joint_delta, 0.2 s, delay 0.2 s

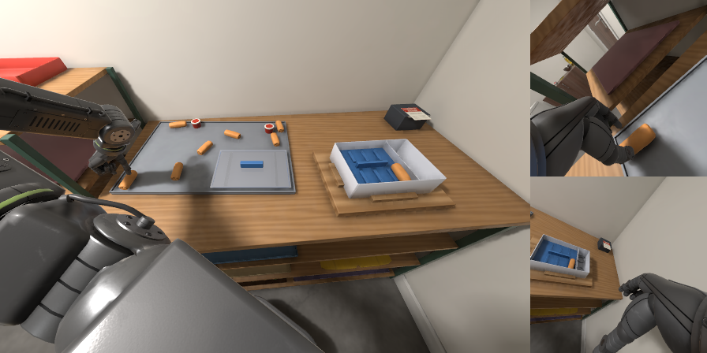R joints 15 132 17 108 -55 70 -153, 398 -316 389, 0 0 -100, 100 0 0, 81, tips 13 -10 103, 18 89 104, 3 90 105, -11 90 102, -24 88 86. L joints 22 128 -63 114 78 -67 130, 190 637 63, 0 0 -100, 54 -84 0, 20, tips 12 -17 105, 12 -62 105, 5 -36 62, -8 -34 55, -18 -33 50. Torso joints 624. Base. Head 33 48. Camera 117 43 472, 56 36 -75, 54 -84 0

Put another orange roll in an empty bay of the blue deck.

L483458487494460508544503t500502500i500498500m500500500l500500500 B500500500
